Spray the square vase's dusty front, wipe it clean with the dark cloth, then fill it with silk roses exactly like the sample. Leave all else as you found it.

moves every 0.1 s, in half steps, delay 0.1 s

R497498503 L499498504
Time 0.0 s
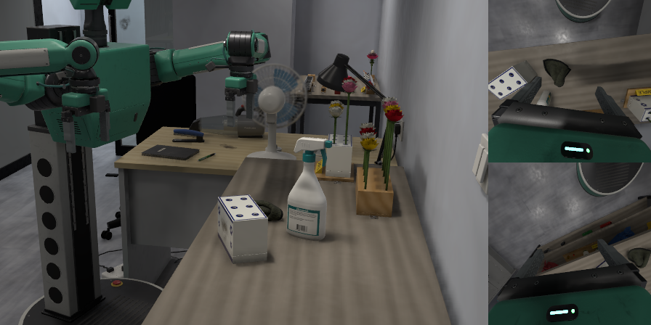C518 R407593585501600500542499591110e314546573 L496593656501600500544500590110e506551748

L504494511496498492500
L512488523492494478500
L517482533490492471500
L517480535490494468500
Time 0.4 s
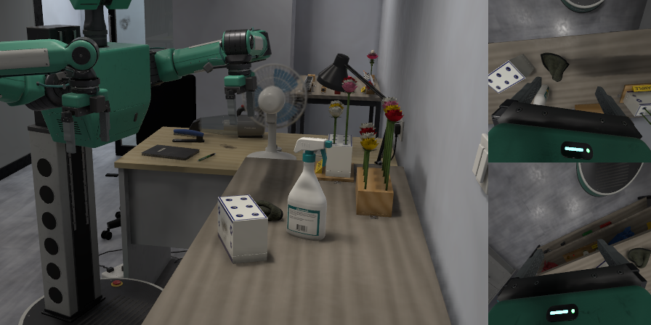C518 R407593585500600501542499591110e314546573 L499591660514599495540498592110e507547754

L516482534490494468500
L517482533490492468500
L519480534489492470500
L517480535489492470500
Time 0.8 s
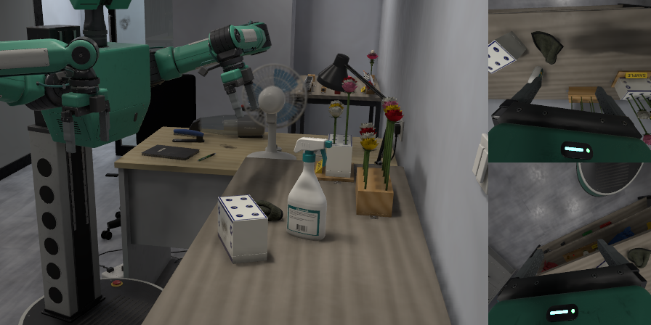C518 R407593585500600501543499591110e314546573 L503587667538592489534497594110e506542763

L517480535490492468500
L517478533490492468500
L516480534492492470500
L516478534492492470500
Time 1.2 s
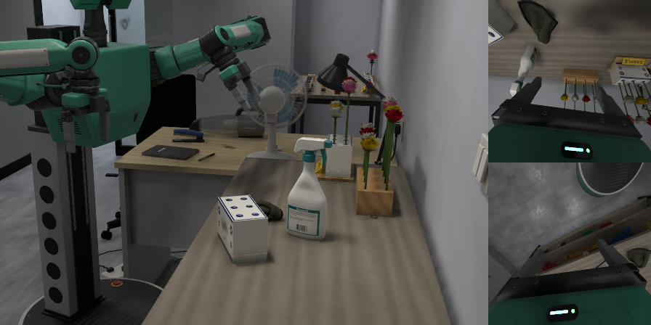C518 R407593585500600500542499591110e314546573 L507583674560579485528497596110e505538770

L516478534490492468500
L516478537490492468500
L516478537490492468500
L515476536490492468500
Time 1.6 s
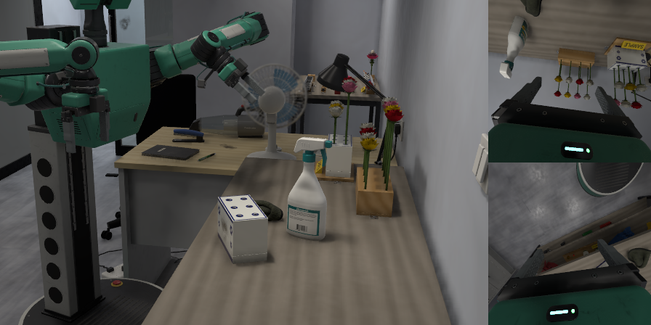C518 R407593585500600500542499591110e314546573 L510578681578560484521499598110e504535775

L509482526492494478500
L503492513
hold
hold
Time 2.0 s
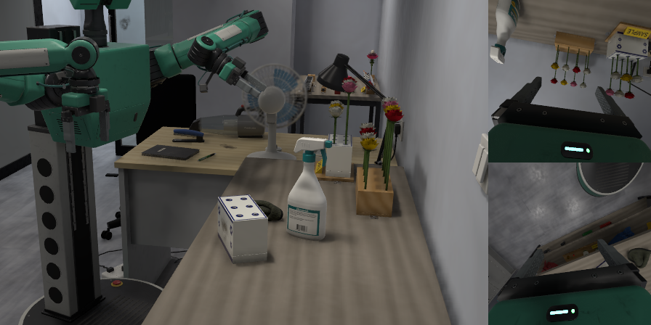C518 R407593585500600500543499591110e314546573 L512576684584552484519500598110e504534777

hold
hold
L499498504
L498498506
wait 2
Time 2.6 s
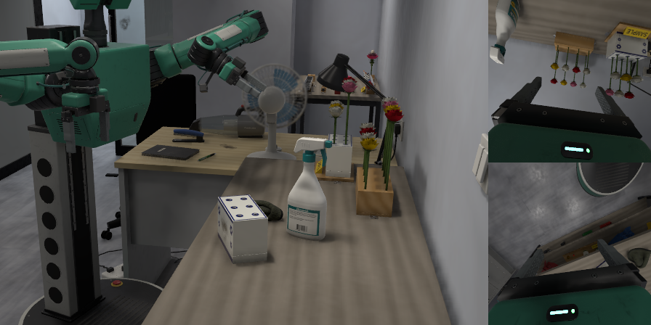C518 R407593585500600500542499591110e314546573 L512576685584552484519500598110e504534778

hold
B501497501
B502490503
B505481506
L498498496501500498500 B508471508
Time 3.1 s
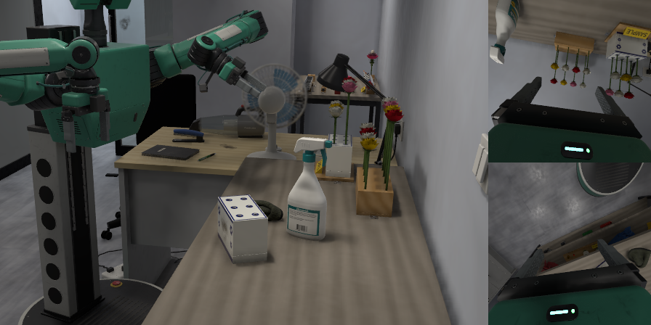C518 R407593583500600500542500591110e315546569 L512576684584552484518501598110e502534775

B510462511
B512455513
L496498499 B513449515
B515443517
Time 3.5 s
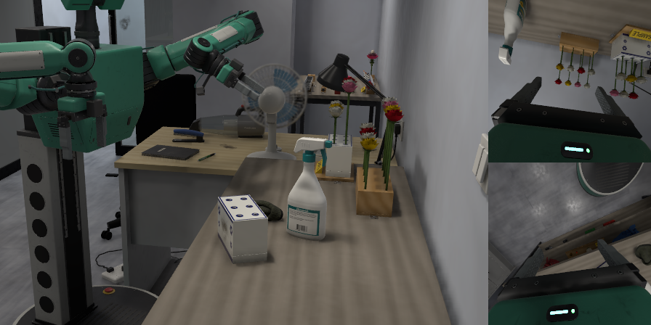C518 R409593566500600500539500592110e317546547 L510576670585552488514500599110e496534760

B516439519
B517437519
B517436518
B517437518
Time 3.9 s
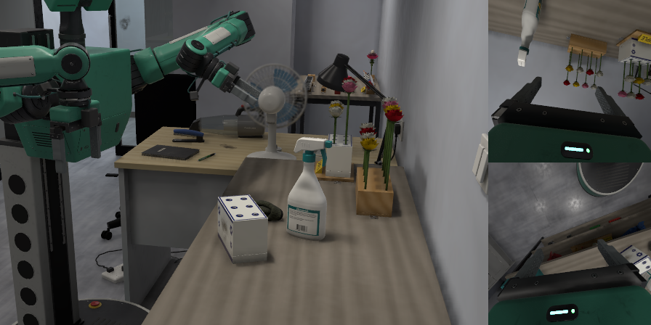C518 R413593540500600501533499594110e323546516 L507576650585552493509500600110e489534739

B516439519
B516442518
B514446516
B512453514
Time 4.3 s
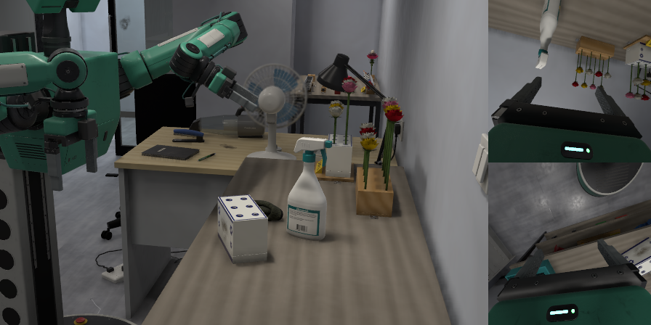C518 R418593515500600501528499596110e329545487 L506576630586552498503500600110e483534719

B510460512
B509468509
B506477506
B503487504
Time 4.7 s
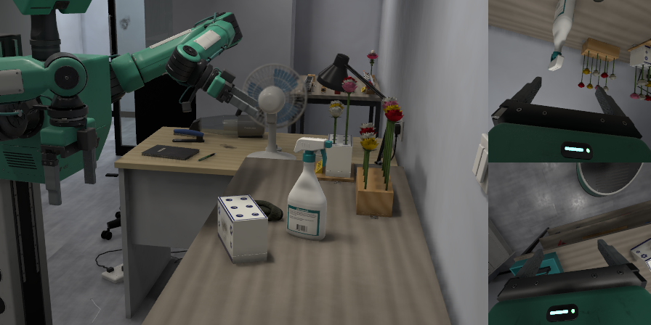C518 R422593500500600501525499597110e334545471 L506576618586552500500500600110e481534708

hold
hold
hold
hold
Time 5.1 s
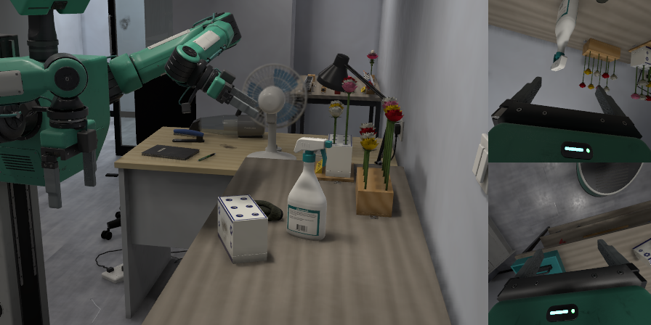C518 R422593499500600500524500597110e334545470 L506576618586552501499500600110e480534707

hold
hold
hold
hold
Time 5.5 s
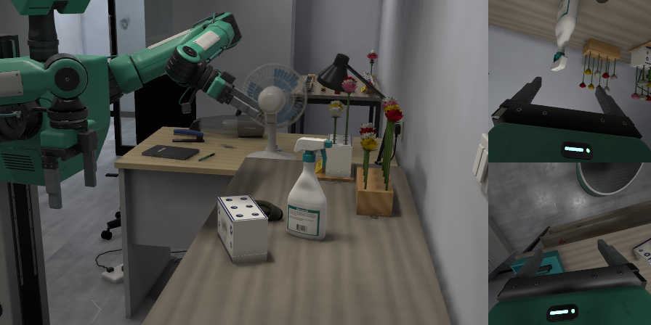C518 R422593498500600501524499597110e334546470 L506576617586552501499500600110e480534706

hold
R499498502
hold
R499500504503502500500
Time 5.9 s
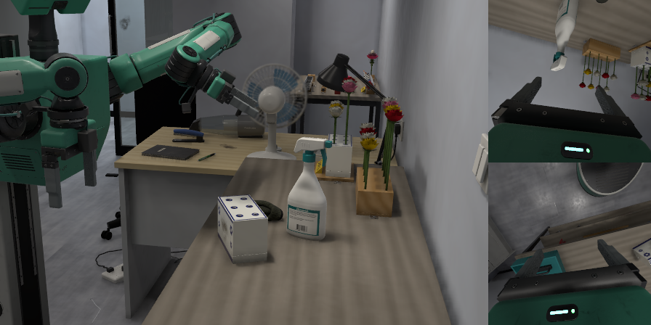C518 R422593499500600501524499597110e334546470 L506576617586552501499500600110e480534706

R504504508508506496500
R511510509515510494500e501524493
R518514513524512494500e502532491
R527516517530516492500e502544488
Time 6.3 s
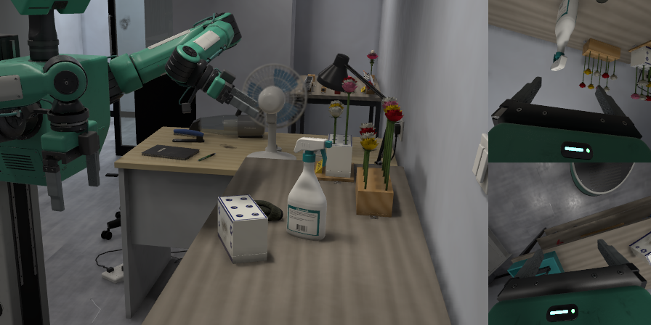C518 R425595500503599509529490595110e334551468 L506576617586552501499500600110e480534706

R535518524539522491500
R544520529545524490500e512566486
R556520533550526490500e517576486
R565516538556528492500e529588487
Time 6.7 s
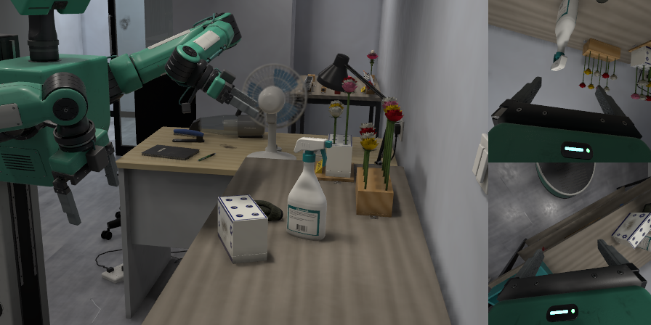C518 R434600505514591539542459581110e336565466 L506576617586552501499500600110e480534706

R576512543561530496500e540596489 Le501502498
R587508549565530500500e553596492
R599500554566528503500e568592497
R605498559566526508500e578590503
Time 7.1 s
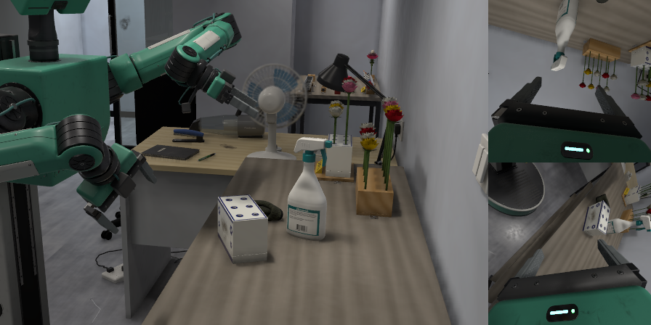C518 R452602515527563572556428542110e348585464 L506576617586552501499500600110e480534706

R614494563566524511500e592580509
R619494570564522517500e601566514
R621492577560520524500e608558520
R621492583555516528500e613548527
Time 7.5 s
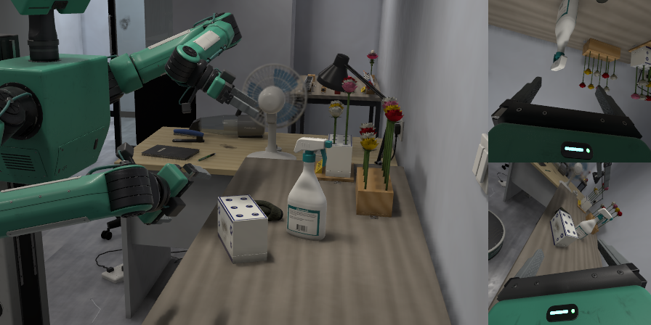C518 R478601530535526590569427494110e370600467 L506576617586552501499500600110e480534706

R619494589551514529500e617534532
R615494593544512531500e617522538
R610496597536508532500e616508542
R600498599530508533500e611498545
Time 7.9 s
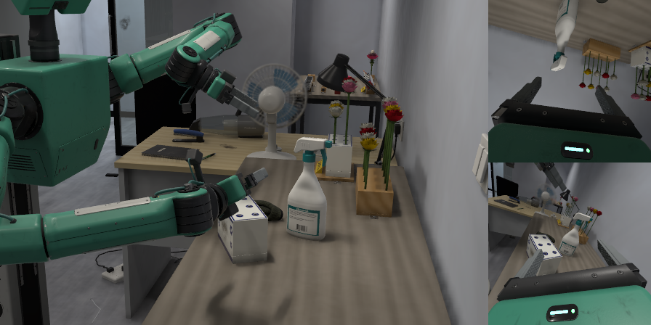C518 R504599550539502592582454466110e396605475 L506576617586552501499500600110e480534706

R590500596523508532500e599492546
R578502591518506531500e592482546
R567502585514506527500e582478545
R558504574509506523500e569478542
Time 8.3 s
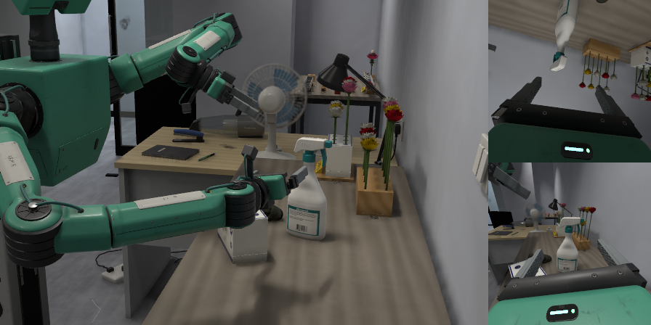C518 R524600571543496590589482457110e416602485 L506576617586552501499500600110e480534706

R547504565507506519500e559478539
R537504552504506517500e546482533
R528502539501504511500e535482527
R517500527501502508500
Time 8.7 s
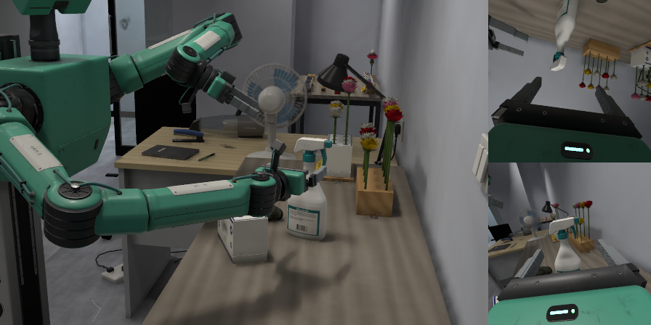C518 R534601584546499589589497454110e426597492 L506576617586552501499500600110e480534706

R508498515501502506500
hold
R497498500
hold
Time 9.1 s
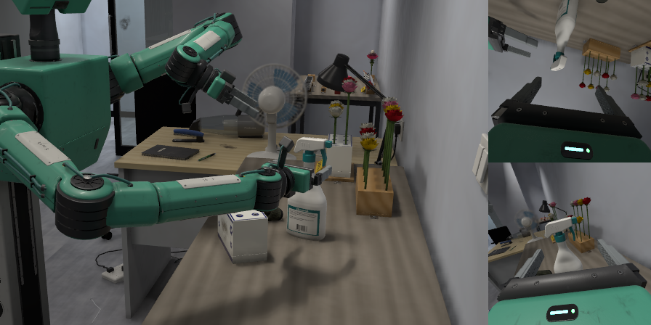C518 R536601587547500588588500453110e428596493 L506576617586552501499500600110e480534706

hold
hold
hold
R496496502
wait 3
R503504521500500500497 L495514506494500526497
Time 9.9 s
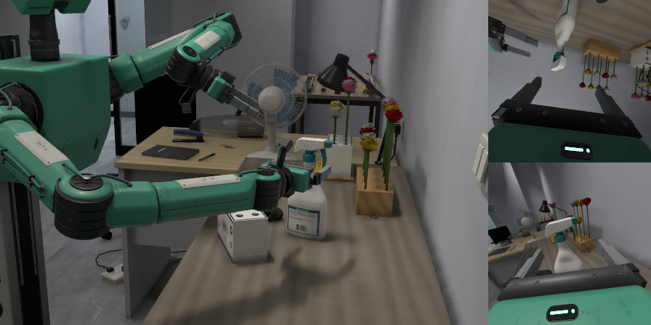C518 R536601587547500588588500453110e427596493 L506576617586552501499500600110e480534706

R509510542498498499500 L490530512489498551500
R512514551498496499497 L489536517487498559497
R512512549 L489534517488496558500
R511510546500498500497 L486530514491492558497
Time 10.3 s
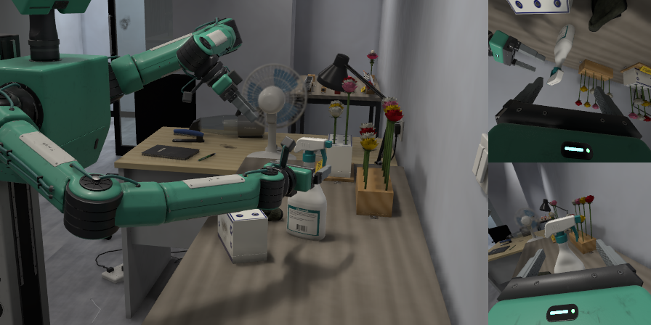C518 R538604595546500589589500454104e433598499 L505583620562579497497507600104e481541715

R513506544 L484528513494488557500
R517504543500500500497 L486524514495480556497
R518500541 L486524514496470551500
R518498541500500500497e526500537 L488522514497460541497
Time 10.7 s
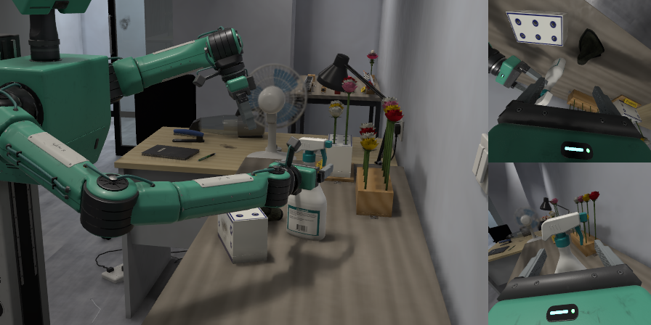C518 R542605605545500589589500455098e438600507 L502589623523597498481507598098e482548716

R516496537e527494536 L490520512499452533500
R511492527500500500497 L491518514501448524497
R506490518 L493518512503444518500e502506501
R501494511500500500497 L495520512502442510497e499502504
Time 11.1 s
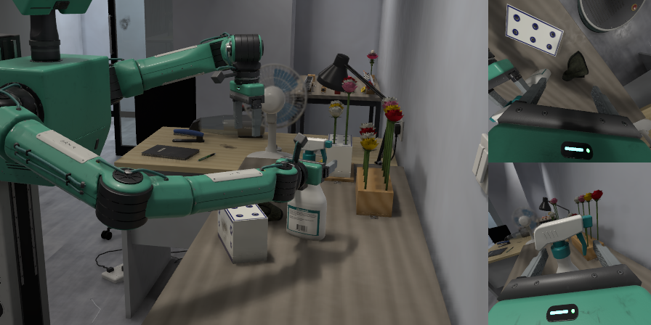C518 R546605612545500589589500455092e442598512 L501594626500600500445500584092e483551716

L497520513503442503500e497502510
R498498499501500498497 L498520514503440500497
L500520513504440498500
R497498497500500500497 L500520513504440498497
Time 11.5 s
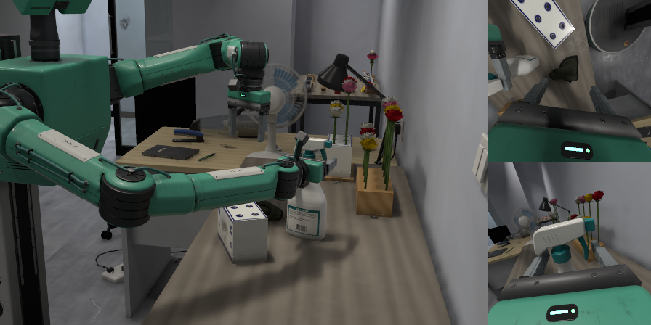C518 R546604613545500589589500455086e442599513 L501600629496600501411496545086e482551719

L498520512501440498500
R497498500500500500497 L497520513501440498497
L498520514503440500500
R497498500500500500497 L500520513503438500500e496498507
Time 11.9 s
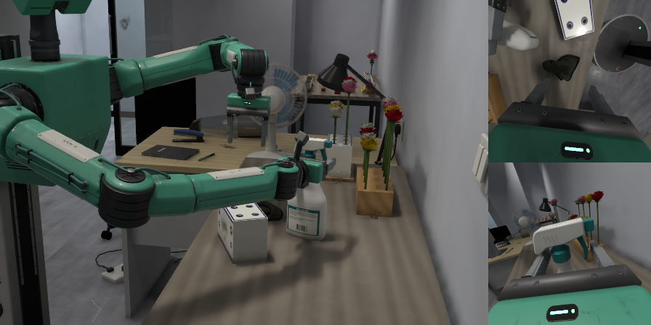C518 R546604613545500589589500455080e442599513 L501604632497600501400497506080e481553722

L500520513504440498500
R497498497498500499497 L498518512501442496500
L499520510495444491500
R497498500500500500497 L504518508486446483500
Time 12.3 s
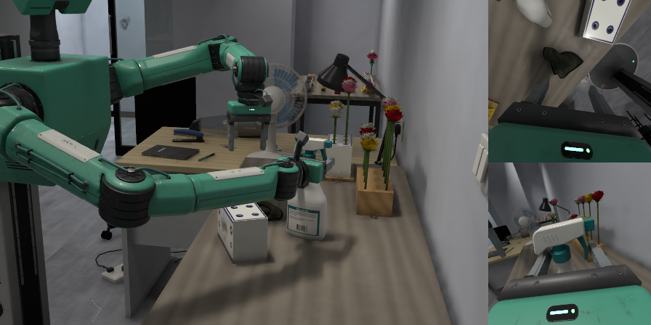C518 R546604613545500589589499455074e442598512 L501609635499600500408499461080e479553726

L505516507479452475500
R497496500500500500497 L508514506475456471500
L509516505469460469500
R498498499500500500497 L509518505464466468500
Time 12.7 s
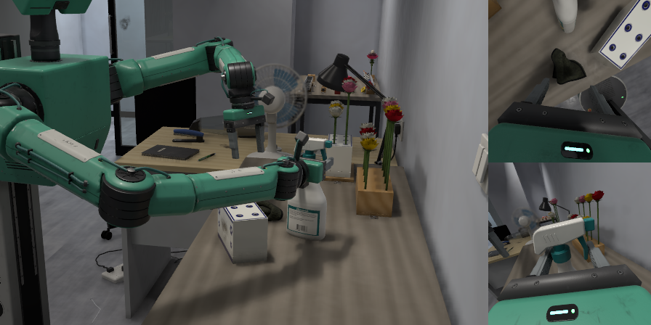C518 R546604613545500589589500455068e442598512 L503613636520597486429504430080e474557737

L506516505463472469500
R497498500500500500497 L502508504477484481500e480520530
L499500502492496494500e494504508
R497498497501500498497
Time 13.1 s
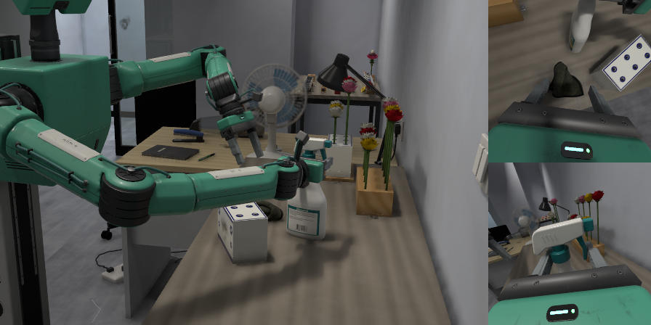C518 R546604613545501589589500455063e442598513 L505616637540587471442500419080e469561745

hold
hold
hold
R496498499
L498498496
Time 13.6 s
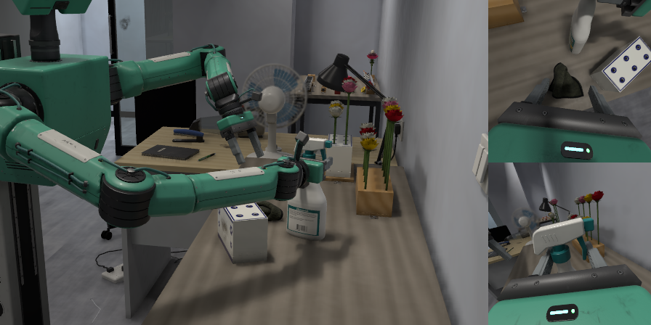C518 R546604613545500589589500455062e442599513 L505616637540587471442500419080e469561745

L497496495
hold
hold
hold
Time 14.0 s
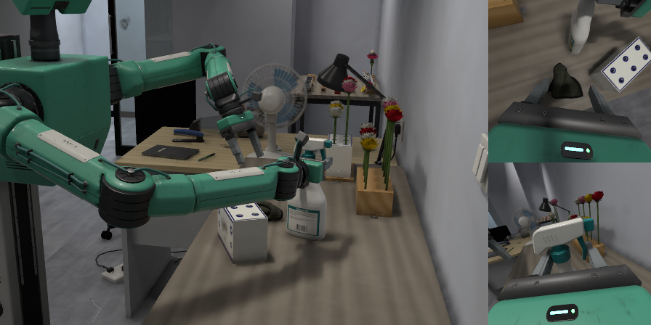C518 R546604613545500589589500455062e442599513 L505615637540587471442500419080e469561745

R498482499
R498464499
R496442499
R490428497
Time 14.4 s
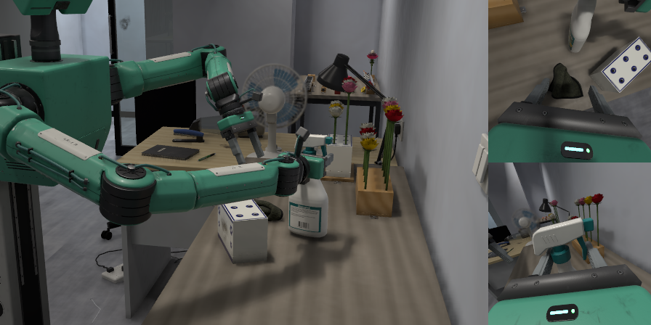C518 R546599613545500589589499455062e443595511 L505616637540587471442500419080e469561745

R479414491500496503500
R469404484503492505500
R461402478503490505500
R460406477502488504500e486432473
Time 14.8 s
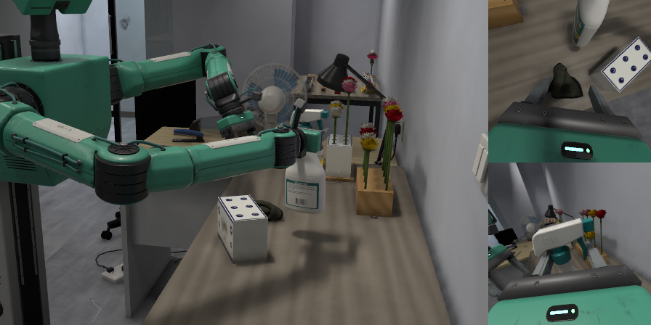C518 R540580610540501592592503460062e441581505 L505615637540587471442500419080e469561745

R457408477502488504500e485432474
R454414477502488507500
R447426479502488507500
R444436480502488504500
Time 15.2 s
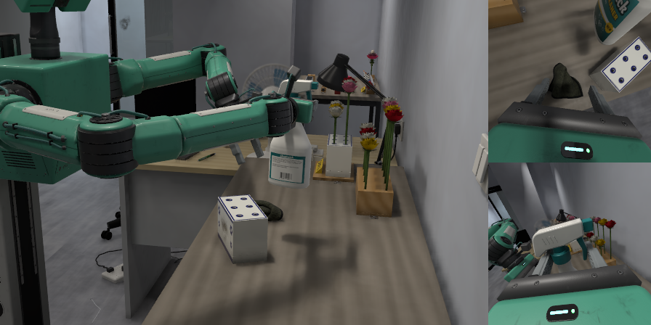C518 R530563605531502595595507468062e436567498 L505615637540587471442500419080e469560745

R437454479501488506500
R430466481502488507500
R422484482503488505500
R416496482503488505500e458500463
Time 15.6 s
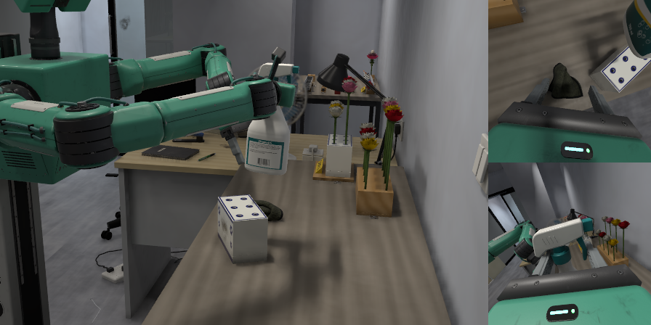C518 R515556601523503597597511477062e428564490 L505615637540587471442500419080e469560745

R410512483502488507500
R408520483501488506500
R405526483501488506500
R403530485502488507500
